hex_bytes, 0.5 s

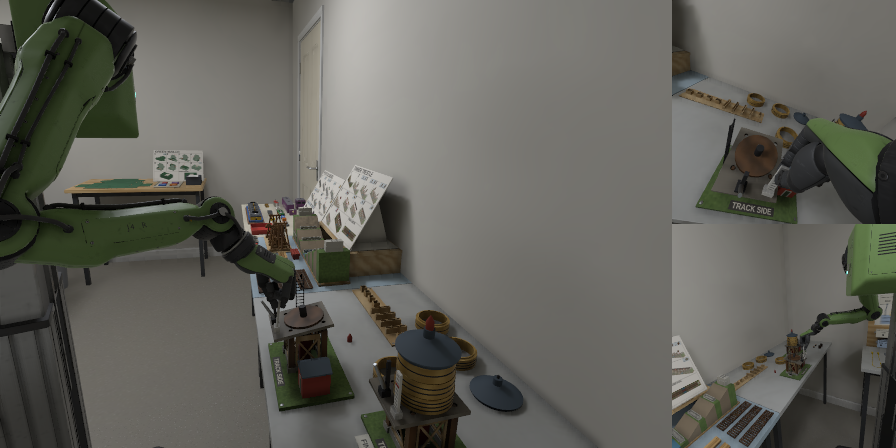R -107 350 680, 3 98 18, 100 -3 2, 0, tips 15 41 125, 17 55 126, 6 44 69, -10 38 61. Base. Camera 524, 1 26 97, 100 -3 0

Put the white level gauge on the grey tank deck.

81B8007858098057FCFFF800800800800800800800800800800800800800800800
